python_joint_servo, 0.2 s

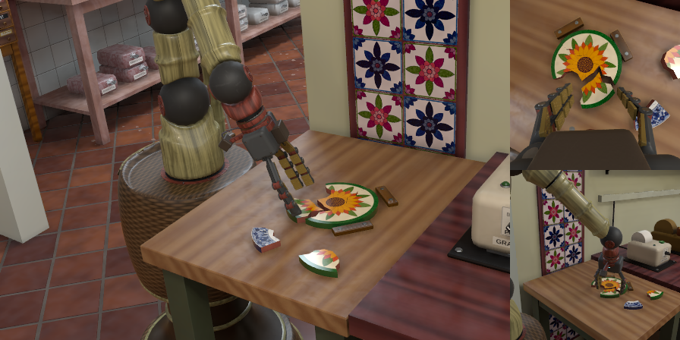R joints 35 -3 19 118 33 42 -80, 462 -179 44, 33 22 -92, 36 -93 -9, 93. Torso joints 42. Camera 1159 -1256 740, -54 72 -44, 83 55 -11
arm.servo_j([0.615, -0.057, 0.337, 2.065, 0.584, 0.727, -1.400])
arm.gripper.move(0.093)
torso.move(0.042)

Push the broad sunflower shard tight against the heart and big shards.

arm.servo_j([0.599, -0.059, 0.319, 2.078, 0.570, 0.726, -1.212])
